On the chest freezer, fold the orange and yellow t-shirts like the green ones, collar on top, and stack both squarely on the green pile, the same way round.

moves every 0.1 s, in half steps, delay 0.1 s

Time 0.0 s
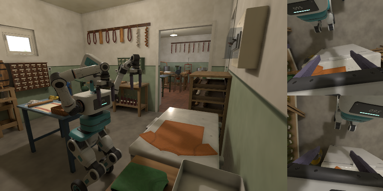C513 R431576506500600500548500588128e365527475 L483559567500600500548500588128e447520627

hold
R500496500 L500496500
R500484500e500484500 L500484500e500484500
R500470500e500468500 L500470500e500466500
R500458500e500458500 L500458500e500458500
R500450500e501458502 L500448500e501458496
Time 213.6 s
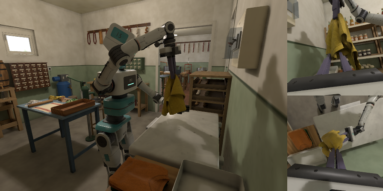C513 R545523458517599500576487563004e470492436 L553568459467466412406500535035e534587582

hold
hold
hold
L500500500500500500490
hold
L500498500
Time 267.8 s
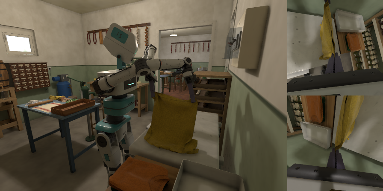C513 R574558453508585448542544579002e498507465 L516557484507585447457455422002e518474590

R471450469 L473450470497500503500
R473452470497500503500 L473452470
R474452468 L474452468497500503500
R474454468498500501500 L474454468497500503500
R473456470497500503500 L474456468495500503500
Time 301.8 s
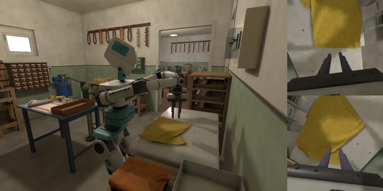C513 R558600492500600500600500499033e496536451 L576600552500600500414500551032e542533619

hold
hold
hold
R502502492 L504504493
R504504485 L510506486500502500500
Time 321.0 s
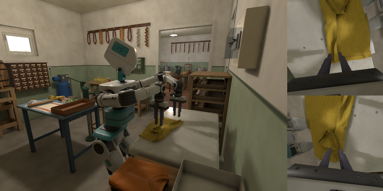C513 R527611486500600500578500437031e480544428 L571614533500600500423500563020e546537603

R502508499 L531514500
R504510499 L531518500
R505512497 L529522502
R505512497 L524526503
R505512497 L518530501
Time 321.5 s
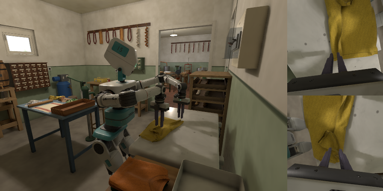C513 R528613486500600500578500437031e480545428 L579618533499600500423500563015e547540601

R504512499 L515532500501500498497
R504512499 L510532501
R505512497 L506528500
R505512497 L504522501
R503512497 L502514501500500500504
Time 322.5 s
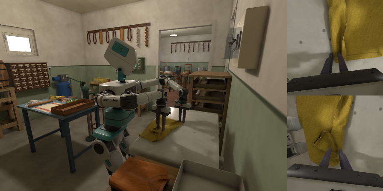C513 R530620484500600500578500437031e482549427 L581628534500600500423500563020e549545599

R505514497 L487500511500500500504
R504512499 L487500511
R502510499 L487502511499500502503
R502508499 L487502511
R502506499 L487500511500500500504
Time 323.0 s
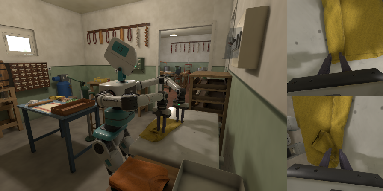C513 R532623484500600500578500437031e482551428 L578629537500600500423500563032e548544604

L490500508
R502502501 L495502505
hold
hold
hold
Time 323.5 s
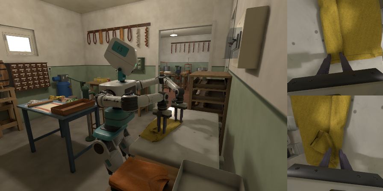C513 R532624484500600500578500437031e482551428 L576629539500600500423500563036e548544606

R498504499
R500510500 L500502500
R500516500 L500506500
R500518500 L500508500
R500520500500500500497 L500508500
R500520500 L500508500
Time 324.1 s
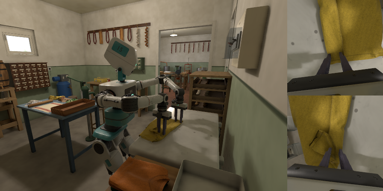C513 R532628484500600500578500437031e483553428 L576630539500600500423500563036e548544606

R500516500 L500508500
R500512500500500500496
R500508500
R500504500500500500503
hold
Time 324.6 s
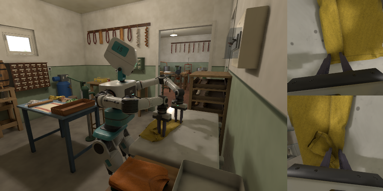C513 R532631484500600500578500437027e483554428 L576631539500600500423500563036e548545606

hold
hold
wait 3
R501504498 L500506500
R503504497 L500506500500498500500
R504504495 L502504499
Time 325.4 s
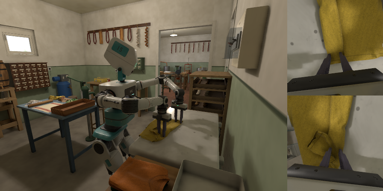C513 R532631484500600500578500437030e483555428 L576631539500600500422500563036e548545606

R506504493499498502500 L503504497
R509504490 L505506497500498500500
R511504489500498500500 L505506495500496500500
R514504487500496500500 L508504494
R518504486500496500500 L508504492500496500500
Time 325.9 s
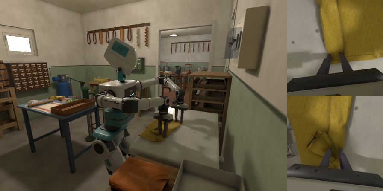C513 R535631482500600500579501439030e483555428 L577631538500600500421500561036e548545605

R519504484500496500500 L508506492500496500500
R519504483500494500500 L510504492500496500500
R521504483498494499500 L511504491500494500500
R523504484498496499500e505494505 L511506491500494500500
R521504483500496500500 L511504491500496500500
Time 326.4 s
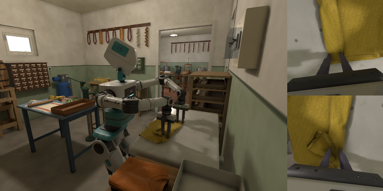C513 R540631478500600500582500443030e484555429 L579631536500600500418500557036e549546602

R522504481500494500500 L511504491500494500500
R522504481500494500500 L511506491500494500500
R523504484500494500500 L510506492500496500500
R523504486 L510504492500496500500
R523504484498496499500 L511504491500494500500
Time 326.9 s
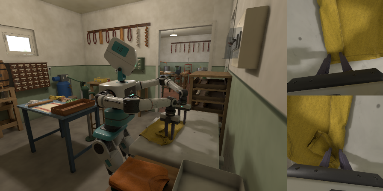C513 R545631474499600501585501447030e485555430 L582631534500600500416500554036e549546599

R521504483499494498500 L511506491500494500500
R521504483501494498500 L511506491500494500500
R524504482500494500500 L511504491
R523504484500494500500 L511504491500496500500
R523504486498494499500 L511506491500494500500
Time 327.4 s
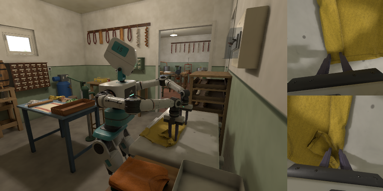C513 R551631470500600501587501452030e487556431 L585631531500600500413500549036e549548595

R521504483498496499500 L511506491500494500500
R521504483500496500500 L511504491500494500500
R523504486500494500500 L510506492500494500500
R523504486500494500500 L510506492500496500500
R523504486500496500500 L510504492500496500500
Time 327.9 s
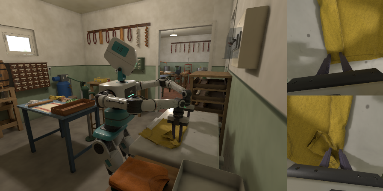C513 R556631466500600500590500456030e489557434 L587631529500600500410500544036e549548592

R520504487498496499500 L510506492500496500500
R518504488498496499500 L510506492500496500500
R516504488500496500500 L508504494500496500500
R515504490500496500500 L506506493
R512504493 L505506495500498500500
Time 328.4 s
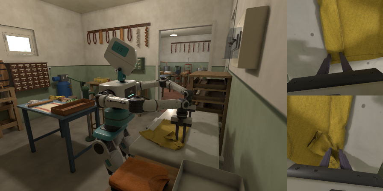C513 R561631463499600500591501459030e491558436 L589631527500600500409500541036e549549589

R510504494500498500500 L503504497500498500500
L503506497
R503504497
hold
hold
hold
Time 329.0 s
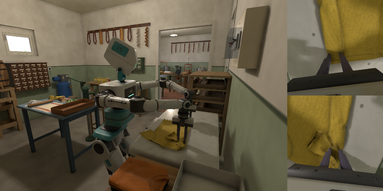C513 R563631462499600500592501460030e492558438 L590631527500600500408500540036e549550588

R505504497 L500506500500498500500
R507504498500498500500
R507504496500496500500 L502506499500498500500
R509504496500496500500 L502504499500496500500
R512504495500496500500 L502506499500496500500
R510504494 L502506499500496500500
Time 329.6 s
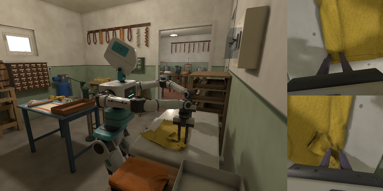C513 R565631462500600500593501462030e494558439 L590631527500600500407500538036e549550588

R507504496500498500500
R507504498 L501506498500498500500
R505504497500498500500
hold
hold
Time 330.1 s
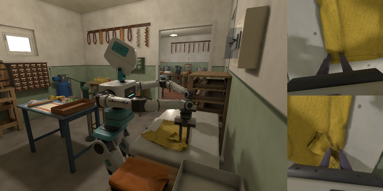C513 R566631461500600500593501464030e494558440 L590631527500600500407500536036e549550588

R500502500 L500502500
R500496500 L500498500
R500488500 L500492500
R498478501 L498486501
R492470506 L493478502
R485464508 L491470504
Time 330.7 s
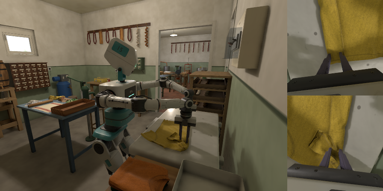C513 R566627461500600500593501464030e494556440 L590629527500600500407500536036e549548589

R476462512500502500500 L485466508e496472513
R468460518500504500500 L476466510
R460460524500510500500 L472466513
R451462528500516500500 L467468516
R446466531500518500500 L462470517
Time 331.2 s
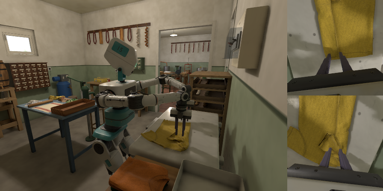C513 R557616466500600500591500459030e488550434 L584619530500600500407500536036e548541596

R441470534499518502500e474474480 L459472520502500501497
R436476536501520502500e478476483 L457476521
R433478540501520502500 L454480523499500502500
R431482539500518500500 L452484522
R431488541500518500500 L452486522
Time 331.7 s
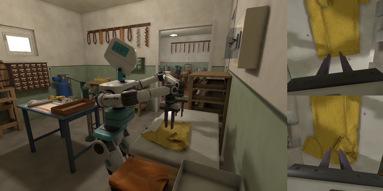C513 R542609475500600500583500445030e482545429 L574613535501600500407501536032e546536604

R431490541501520502500 L452490522
R431494539501520502500 L454494523e488484528
R436498538499518502500 L457496521
R438502537501518502500 L457500519502500501497
R441506534502520501500e490486497 L462506518
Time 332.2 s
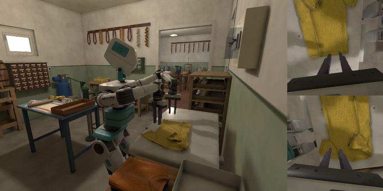C513 R521607487500600499571499429030e477541426 L559610541500600500407500536033e542531614

R446510529500518500500 L466508518
R458512526499516502500 L471510515499500502500
R467512520501514502500 L478512511
R475510514502512501500 L486512506
R483510510500508500500 L488510505
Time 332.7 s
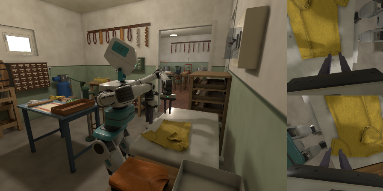C513 R509610494500600500560500420030e476539426 L552613545500600500407500536030e541531618

R490508506500506500500 L493508504
R495504503
L500502500
hold
hold
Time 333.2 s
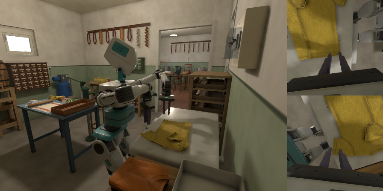C513 R506611495500600500555500417030e477539426 L550614546500600500407500536030e541532619

R498506499 L500504500
R497514497 L499510502
R495522495 L499518502
R493530494 L499524502
R492536492 L499530504
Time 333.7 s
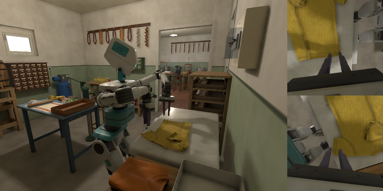C513 R505616494500600500556500417030e476542425 L550618546500600500407500536030e542534619

R494538492 L499532504
R493536494500498500500 L498530501
R495534495 L499530502
R495534495 L499530502
R497532497 L499528502
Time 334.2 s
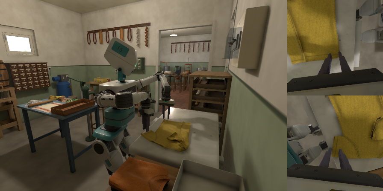C513 R504625493500600500556500417030e476546424 L550626547500600500407500536030e543537619

R499526498 L499526502e503506497
R498522499e502504501 L500522500e502502494
R498516499 L500516500500500500497
R500510500 L500508500
L500504500
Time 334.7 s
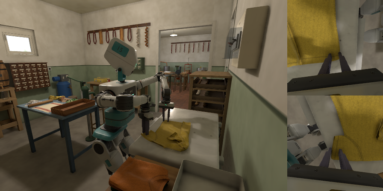C513 R503631492500600500556500417030e477549424 L550631547500600500407500536030e544539618

L500506500500500500496
hold
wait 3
R501502498 L502504501
R503502497499500502495 L502504501500500500496
R504502495 L502504499
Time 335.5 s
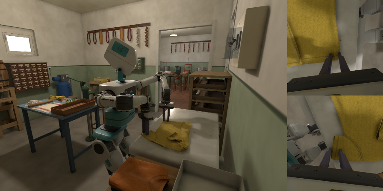C513 R503631492500600500556500417030e477549423 L550631547500600500407500536026e544539618

R504502495502500501490 L504504499500500500492
R504502495 L504504499
R503502497500500500490 L504504499499500502493
R503502497500500500497 L504504499
R504502495500500500491 L504504499500500500497
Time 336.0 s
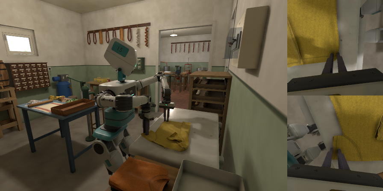C513 R504631491500600500556500417017e476550423 L551631547500600500407500536015e544539617

R504502493 L507504498
R504502493 L507504498
L504504499
hold
R501502498499500502494 L502504501500500500494
